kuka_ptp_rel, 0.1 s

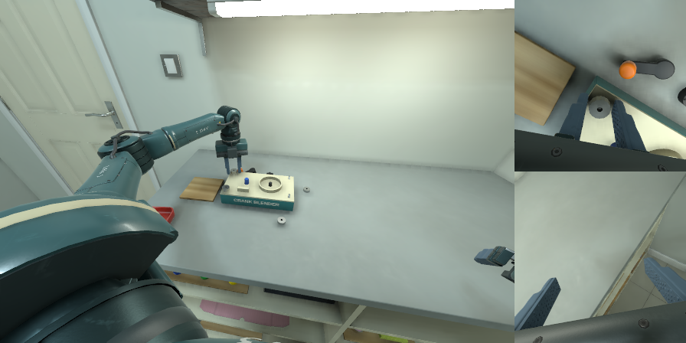R joints 92 52 -84 136 -130 99 -86, 451 -203 153, 69 -18 -70, -26 -96 -1, 110. L joints 78 67 -71 77 -96 96 -123, 485 481 68, 0 0 -100, 75 -66 0, 32. Torso joints 333. Base. Head 39 34. Camera 99 55 440, 65 52 -56, 62 -78 0

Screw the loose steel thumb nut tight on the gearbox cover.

L: PTP_REL {A1 -0.39, A2 -0.01, A3 0.55, A4 0.10, A5 -0.24, A6 0.10, A7 12.77}
